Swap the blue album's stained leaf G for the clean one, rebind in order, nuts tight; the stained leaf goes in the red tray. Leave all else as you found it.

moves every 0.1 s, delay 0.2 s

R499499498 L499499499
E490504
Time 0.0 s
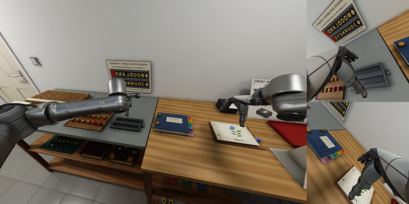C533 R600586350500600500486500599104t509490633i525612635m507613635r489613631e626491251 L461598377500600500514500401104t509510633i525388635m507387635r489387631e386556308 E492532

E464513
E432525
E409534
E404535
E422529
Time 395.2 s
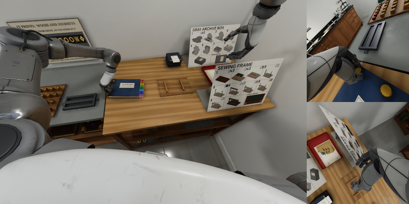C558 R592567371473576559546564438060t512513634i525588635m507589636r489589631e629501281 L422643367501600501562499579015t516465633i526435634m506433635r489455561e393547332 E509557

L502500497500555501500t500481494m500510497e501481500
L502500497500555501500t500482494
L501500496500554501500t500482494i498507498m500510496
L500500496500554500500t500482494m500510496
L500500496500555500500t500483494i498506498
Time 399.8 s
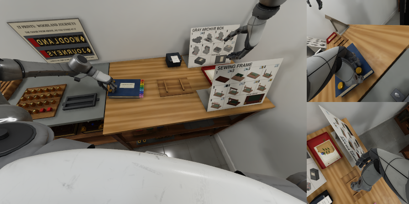C557 R592567371473576559546564438060t512513634i525588635m507589636r489589631e629501282 L422642367500600500401500511033t515473634i525424635m507425635r489457571e365550307 E509557

hold
hold
L502500499500500501500t500498500i500501500m500502500
L503501499t501495500i500504500m500505500
L502501499t501495500m500505500
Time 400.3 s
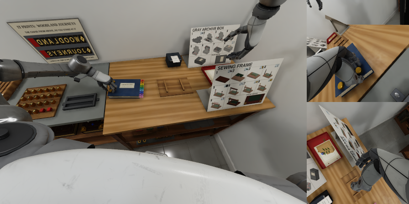C558 R592567371473576559546564438060t512513634i525588635m507589636r489589631e629501282 L422643367501600500401501512033t515473634i525424635m507425635r489457571e365550306 E509557

Lt501495500i500504500m500505500
Li500504500m500504500
Lt500498500i500504500
Lt500493498m500504498
L500500498500504500500t502476491i499509497m499512495r500500498
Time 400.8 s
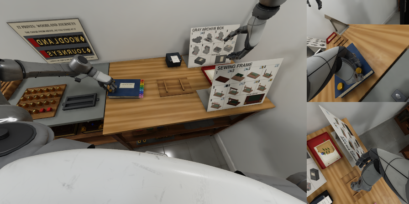C558 R592567371473576559546564438060t512513634i525588635m507589636r489589631e629501282 L422643367500600500401500512021t516467634i525430635m507431635r489457571e365550307 E509557

L500500499500522500500t504463483i498516493m499518491r500500497e515503519
L500500499500542501500t504467485i498515494m499517492r500500497
L501499500500552501500t502472488i498512496m499516493r500500497
L502499499500554501500t502473488r500500497
L502499499499554501500t502475490i498510497m500515494r500500497
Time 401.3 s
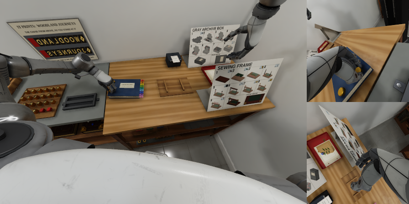C557 R592567371473576559546564438060t512513634i525588635m507589636r489589631e629501282 L422643367500600501409500542013t516463633i526434634m507432634r489456568e371551313 E509557

L501499499499555501500t501477491i498509497m500513495r500499497
L501499499500555501500t501480493i499507498m500511496r500499497
L502499498500554501500t500484494i499505498m500509496r500499497
L502499498500554501500t500486495m501508497r500499497
L501500498499555501500t499488496i499503499m501507498e523486515
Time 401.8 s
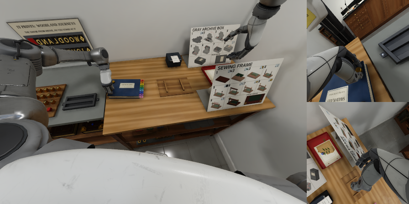C558 R592567371473576559546564438060t512513634i525588635m507589636r489589631e629501281 L422643367501600501487499599014t516463633i525434634m506433635r489456564e387552328 E509557

L501499498500555502500t500486496i499504499m500508497r500499499
L501499498500554502500t500479493i499507498m500510496r500499499
L501500498500554501500t501478492m500511496
L500500498499554501500t500479493
L500500498499555501500t500481493m500510496
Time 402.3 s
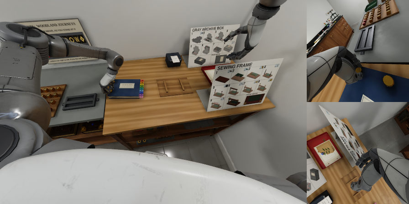C558 R592567371473576559546564438060t512513634i525588635m507589636r489589631e629501281 L422643367500600501577500564015t516464633i525434634m506433635r489454561e395544334 E509557

L500500498500554500500t500482494i499506498m500509496e494480495
L499500497500554500500t499484495i499505499
L499500498500554501500t499485495m500508497
L499500498500554501500t499485495
L499500498500554500500t499486496i499504499
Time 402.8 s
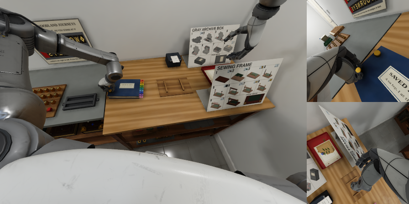C558 R592567371473576559546564438060t512513634i525588635m507589636r489589631e629501282 L423643367500600500595500469014t516464633i525434634m506433635r489454560e392534331 E509557

L498500498500555500500t498488496i499503498m500508497e475484476
L498500497500551500500t498488496m500507497
L499500497500532500500t498489497i499502499e483496483
Lt498487496i499505499m500508497
L499500499501502499500t499480493i499509498m500512495
